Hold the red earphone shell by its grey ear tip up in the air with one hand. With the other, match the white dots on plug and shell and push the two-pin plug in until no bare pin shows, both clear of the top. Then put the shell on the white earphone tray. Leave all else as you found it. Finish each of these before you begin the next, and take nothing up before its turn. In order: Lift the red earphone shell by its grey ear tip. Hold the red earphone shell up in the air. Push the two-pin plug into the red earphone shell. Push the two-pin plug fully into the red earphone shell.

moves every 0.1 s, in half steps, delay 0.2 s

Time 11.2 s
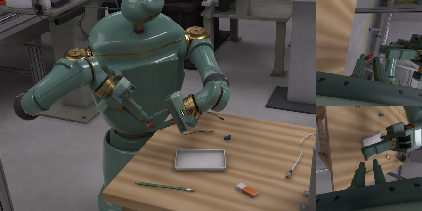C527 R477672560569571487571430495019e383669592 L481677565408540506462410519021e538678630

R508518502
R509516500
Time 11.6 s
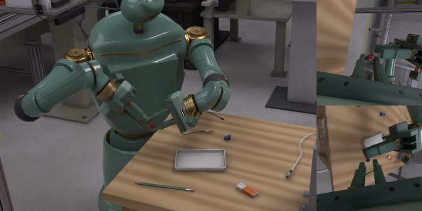C527 R479676560569571487571430495019e383670592 L481677565409540506462410519021e538678630

R506506501
hold
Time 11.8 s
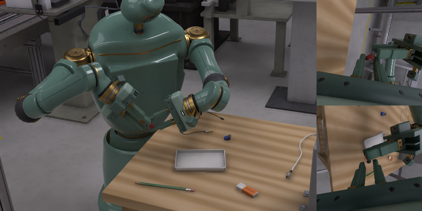C527 R480677560569571487571430495019e384671592 L481677565409540506462410519021e538678630

hold
hold
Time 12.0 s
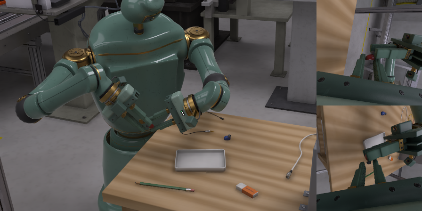C527 R480677560569571487571430495019e384671592 L481677565409540506462410519021e538678630

R499498502500500500481
hold
R500498500
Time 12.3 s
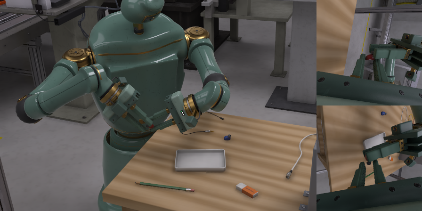C527 R480677560569571487571430495019e384671592 L481677565409540506462410519021e538678630

hold
hold
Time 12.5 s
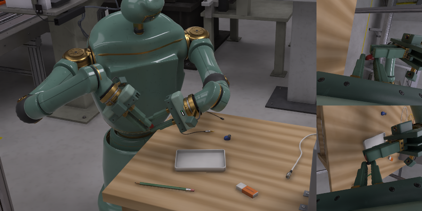C527 R480677560569571487571430495010e384671592 L481677565409540506462410519021e538678630

hold
L499498502500500500510
L499498502500500500508
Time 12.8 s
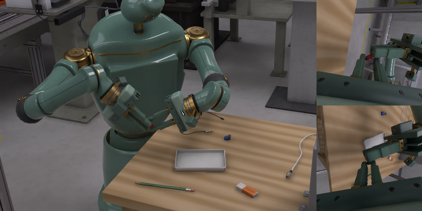C527 R480677560569571487571430495010e384671592 L481677565409540506462410519021e538678630

hold
hold
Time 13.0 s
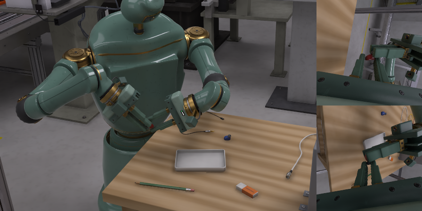C527 R480677560569571487571430495010e384671592 L481677565408540506462410519031e538678630

hold
hold
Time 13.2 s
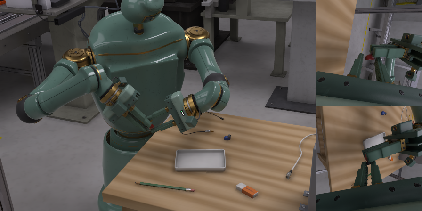C527 R480677560569571487571430495010e384671592 L481677565408540506462410519029e538678630

L506498501
L513494501
R501498503 L526492503500498496500
R501498503502502501500 L539490508503494490496
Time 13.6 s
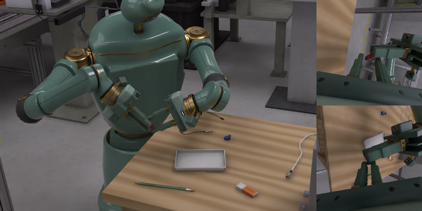C527 R480677560569571487571430495010e384671592 L482677565408540506462410519029e539678630

R503498506506508501500 L550494517506490485500
R506498510511514504500 L556500527507486479496
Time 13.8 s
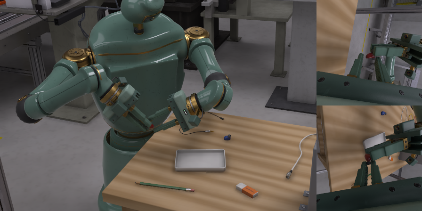C527 R480677560569572487572430495010e385671592 L487676565410543504458411518025e542678631

R509496512516520509500 L554508539510482474500
R511496513519524511500 L550514549511482472500e551528527
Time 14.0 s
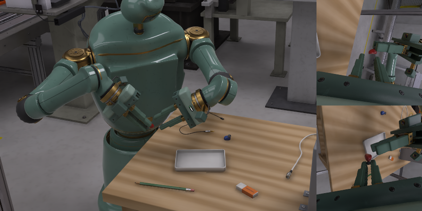C527 R481677560568572487572431490010e385671592 L491676567412548502453413514021e548680633

R512496516522528510500 L548518553511482472500e549524528
R511496518522528510500 L547520554512480470500e550516529
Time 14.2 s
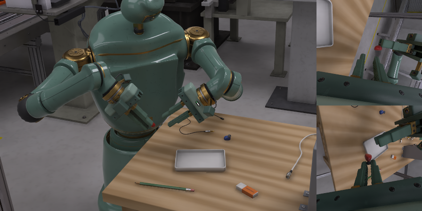C527 R482677562563576487573436477010e388668591 L498678573419559497441419506021e553683635

R512496519522528510500 L547520554512480470500e550508529
R512496519524528511500 L547518554512480470500e550500529
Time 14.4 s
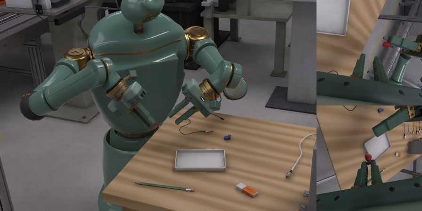C527 R483677563560579487572439467010e391666590 L502679577424565494435424500021e559685639

R512496519524528511500 L548518557513480468500e550494529
R511496518522528510500 L548518557514482471500e552482530
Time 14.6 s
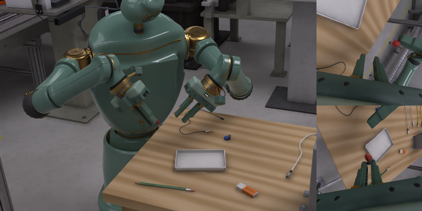C527 R485677565556582488570446454010e394664589 L508681582433573491427432491021e564686642

R511496518522528510500 L549518555514482471500e555474533
R512494519524528511500 L551518556512480470500e555464536
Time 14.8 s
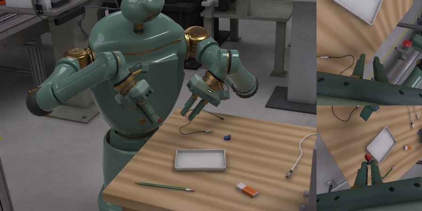C527 R486676567551585490567453443010e397662588 L513684588442581490421441483021e570684645

R514496520524528511500 L550518558513480468500e553462537
R512496519522528510500 L550516558512482470500e547458536
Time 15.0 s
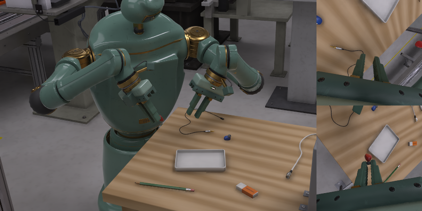C527 R487676568547588492562461432010e401660588 L518686594452587490417451474021e576681649

R512496519522530510500 L550516558512480470500e544454536
R513494521524528511500 L550514558512480470500e541452537
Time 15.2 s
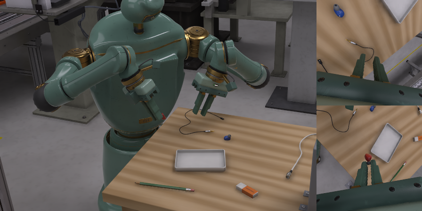C527 R489676571542591496554472420010e404659587 L525688601466593491414465464021e581677653

R513496521524528511500 L550514558514480471500e535452536
R512496519522528510500 L549514555514482471500e530452536
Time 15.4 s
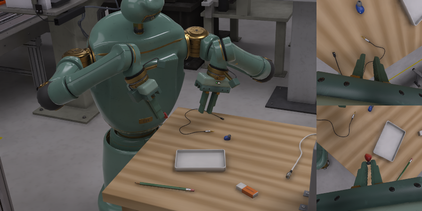C527 R491675573538593500545481413010e408657587 L530690607477597492413476456021e586672657

R512494519522528510500 L542518551512484475500e523462532
R511494520523528508500 L535526543510486478500
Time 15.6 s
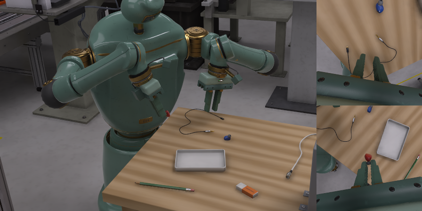C527 R492675574534594504536491407010e411656587 L536692613488599496415487449021e590667661

R512494519521526507500 L523532529506490485500
R512496516518522508500 L512534516502496492500
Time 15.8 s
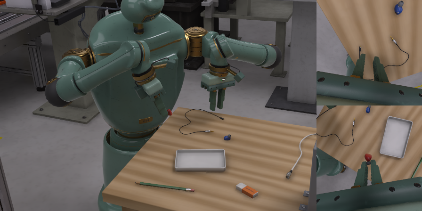C527 R493675576532594508529498404010e414655587 L539694617494600498417494445021e592665664

R507496511512516507500 L505526507
R504496509507510504500 L501518503501500498500
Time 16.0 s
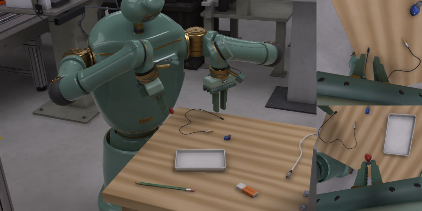C527 R495674577531594512520506402010e416654587 L541698619499600500418499442021e592666665

R502498505503504502500 L499508502
hold
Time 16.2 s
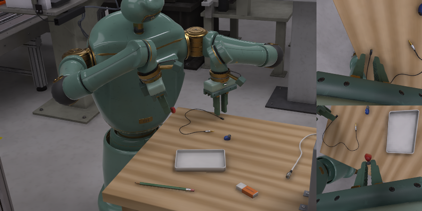C527 R495674579529595515514511402010e418654587 L541701620500600500418500442021e593668666

hold
hold
